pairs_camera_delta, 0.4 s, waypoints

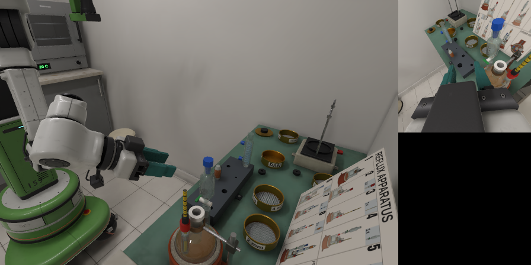R -82 78 504, 76 25 60, 44 48 -76, 45. Base. Camera 553, 2 -88 -47

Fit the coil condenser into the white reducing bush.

position x=+24 y=-61 z=+94 rotation rx=-0.7 ry=+13.3 rz=+13.0 | base forward=+0 left=+0 turn_left=+0.0
